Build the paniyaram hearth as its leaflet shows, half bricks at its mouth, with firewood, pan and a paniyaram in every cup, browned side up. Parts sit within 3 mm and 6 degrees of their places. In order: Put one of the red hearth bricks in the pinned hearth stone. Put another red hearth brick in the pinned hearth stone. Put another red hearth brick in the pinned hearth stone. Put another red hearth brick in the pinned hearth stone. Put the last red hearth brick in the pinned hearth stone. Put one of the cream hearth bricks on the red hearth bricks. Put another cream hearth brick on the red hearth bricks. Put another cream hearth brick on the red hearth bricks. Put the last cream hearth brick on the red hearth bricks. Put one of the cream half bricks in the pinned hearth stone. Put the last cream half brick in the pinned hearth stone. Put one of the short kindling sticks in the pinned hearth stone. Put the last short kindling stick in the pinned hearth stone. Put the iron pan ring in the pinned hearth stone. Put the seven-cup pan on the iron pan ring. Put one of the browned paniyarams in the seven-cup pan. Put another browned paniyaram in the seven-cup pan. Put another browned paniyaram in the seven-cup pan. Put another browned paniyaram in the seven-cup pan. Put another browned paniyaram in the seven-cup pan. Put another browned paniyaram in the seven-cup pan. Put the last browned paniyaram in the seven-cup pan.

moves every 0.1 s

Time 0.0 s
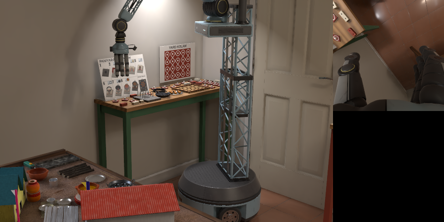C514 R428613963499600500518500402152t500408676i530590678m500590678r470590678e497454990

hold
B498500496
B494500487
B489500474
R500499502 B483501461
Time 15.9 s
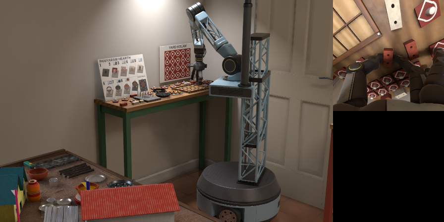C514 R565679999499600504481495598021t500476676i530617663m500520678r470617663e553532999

Ri500492506r500492506
Ri500492505r500492505
R499501500i500492505r500492505
R497492498
R494482493500502500500
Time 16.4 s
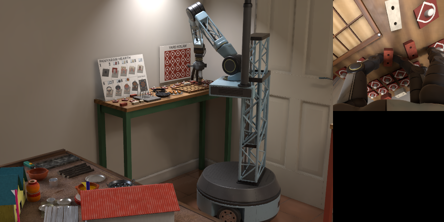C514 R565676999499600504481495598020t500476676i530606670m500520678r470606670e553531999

R483481477500506500500e492487470
R470489461500509500500e484488460
R462495452500510499500e487486456
R462495450500511499500e502480461
R462494449500511500500e515475468
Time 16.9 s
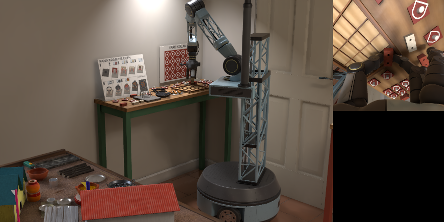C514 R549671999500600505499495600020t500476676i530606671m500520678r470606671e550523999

R461494449500511500500e520475472
R460494448499512500500e520479476
R460494448499512500500e519482478
R460494448500512500500e518485481
R461494448500512500500e516487484
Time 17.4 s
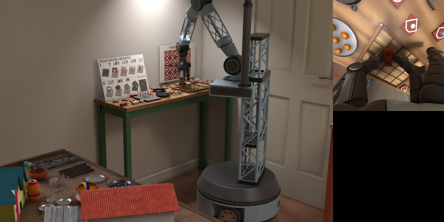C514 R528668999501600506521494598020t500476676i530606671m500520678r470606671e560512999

R461494449499511500500e512490485
R462494450499511500500e503494480
R461495450499512500500
R460495449499512501500
R460495448500512501500
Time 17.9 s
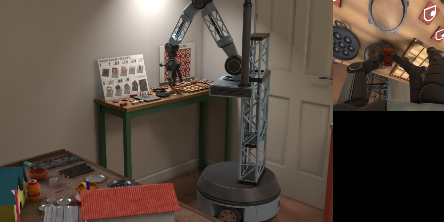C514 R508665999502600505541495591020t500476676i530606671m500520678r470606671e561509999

R461494449500511500500
R460494448500511500500
R460495449499512500500
R461495448499512500500
R460494448500511501500
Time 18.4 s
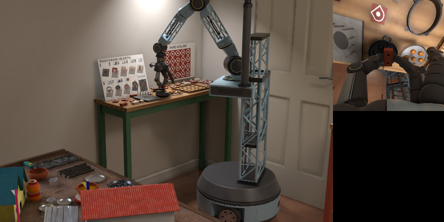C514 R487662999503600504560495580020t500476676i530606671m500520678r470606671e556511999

R461494449500511501500
R462495451499511500500
R469500461499509500500
R479504473500506501500
R490504486500503501500
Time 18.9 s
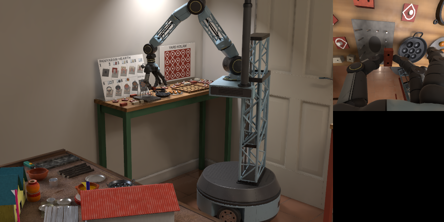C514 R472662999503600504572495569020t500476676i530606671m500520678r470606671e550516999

hold
hold
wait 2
R500500500
hold
hold
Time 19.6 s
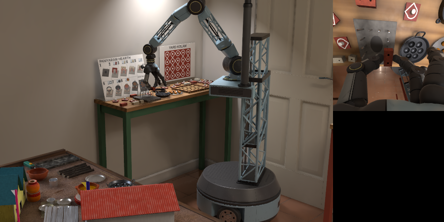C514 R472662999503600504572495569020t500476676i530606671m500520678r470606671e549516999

R499499501499501500500
R498498501498502500500
R498499501
R499501500
R500503499
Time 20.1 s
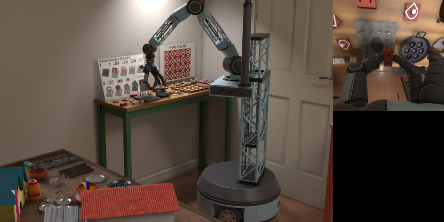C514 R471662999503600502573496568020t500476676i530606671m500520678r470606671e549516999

R500504500
hold
hold
hold
hold
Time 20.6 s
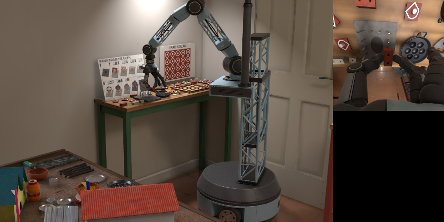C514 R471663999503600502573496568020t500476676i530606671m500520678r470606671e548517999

hold
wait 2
R500504500501500501500
R501508500502501501500
R501510500502501501500
R500511500
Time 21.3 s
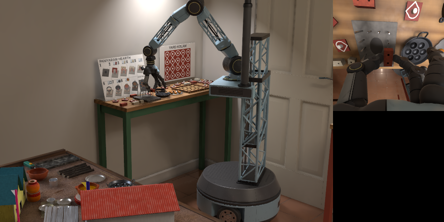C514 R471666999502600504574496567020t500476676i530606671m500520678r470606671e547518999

R500515500
R500518500
R499517500
R500513500
R500507500
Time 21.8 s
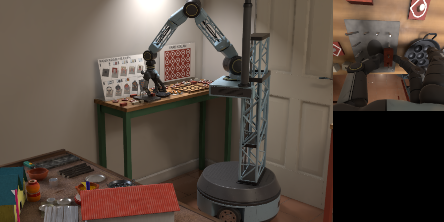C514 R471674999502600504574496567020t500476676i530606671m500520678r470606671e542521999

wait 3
Rt500503499m500495498
Rt500501500m500498500
Rt500499500m500501500
hold
Rt500499500m500501500
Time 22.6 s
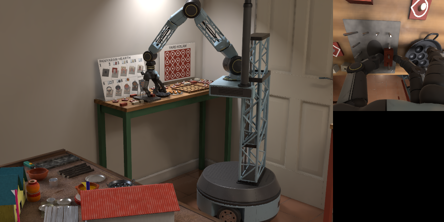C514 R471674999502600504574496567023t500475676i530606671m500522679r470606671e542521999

Rt500499500
Rt500497500m500503500
Rt500495500m500504500
hold
Rt500497500
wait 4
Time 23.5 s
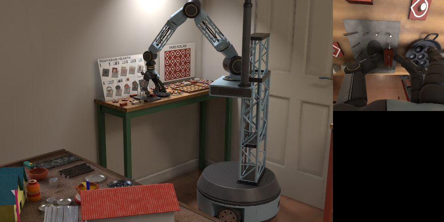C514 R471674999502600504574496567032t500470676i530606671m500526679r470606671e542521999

R500498500
R500486500
R499473500t500501500i500507496r500507496
R497462496500499500500i500513492r500513492
R492460491500495500500i500514490m500500499r500514490
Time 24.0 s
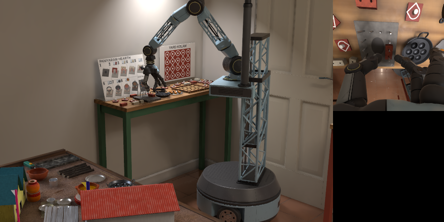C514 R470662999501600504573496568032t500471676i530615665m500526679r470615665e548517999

R481473480500481499500i500511491r500511491
R471490468500467499500
R463506459500460499500i500503498r500503498
R460512455499458499500
R459514454499458500500i500504497r500504497
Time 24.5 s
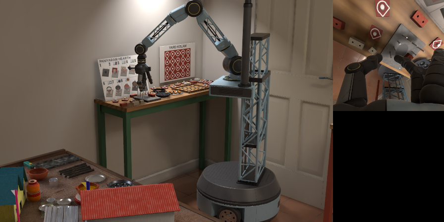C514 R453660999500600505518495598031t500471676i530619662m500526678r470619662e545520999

R459516454499458500500i500506495r500506495
R459516453499458500500
R459516453499458500500
R460516455499459501500
R462515457499461501500
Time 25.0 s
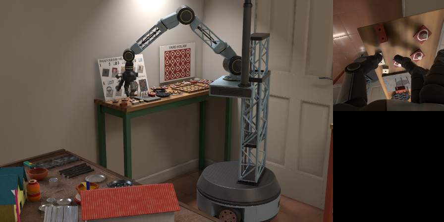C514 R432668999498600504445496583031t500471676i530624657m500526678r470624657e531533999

R469512465499468501500
R478509475499477501500
R489504488499488501500
hold
hold
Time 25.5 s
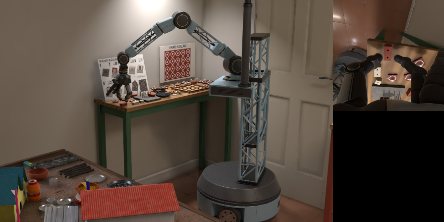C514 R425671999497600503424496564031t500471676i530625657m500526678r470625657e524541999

hold
R500500500
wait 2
R500508499500501500500
R500516498
R500519498
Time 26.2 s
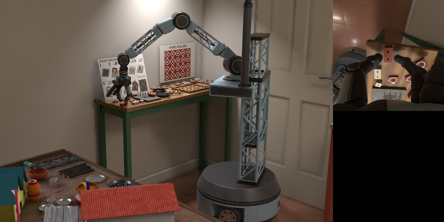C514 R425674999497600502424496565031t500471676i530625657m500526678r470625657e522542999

R500516500t500503499m500499500
R501509501t500506499m500495500
Rt500506500
R500501500m500495500
Rt500504500m500495500
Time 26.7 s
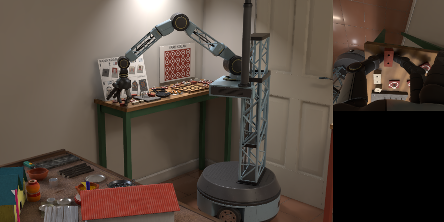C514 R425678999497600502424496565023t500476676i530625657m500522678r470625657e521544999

R500502500501500500500t500501500m500499500
Rt500503499i500499501m500495498r500499501
Rt500504499i500495504m500494498r500495504
Rt500504499i500493506m500493498r500493506
Ri500492506r500492506
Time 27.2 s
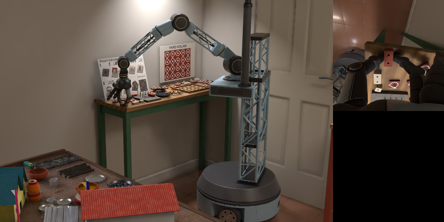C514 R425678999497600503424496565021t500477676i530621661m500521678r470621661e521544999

Ri500492506r500492506
Ri500492506r500492506
Ri500492505r500492505
hold
R500500501
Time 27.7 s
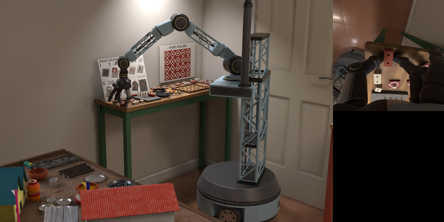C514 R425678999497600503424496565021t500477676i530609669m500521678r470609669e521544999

R500490501i500497502r500497502
R502478504500498500500
R510472513500487500500
R520476525500475500500
R527483532500466500500
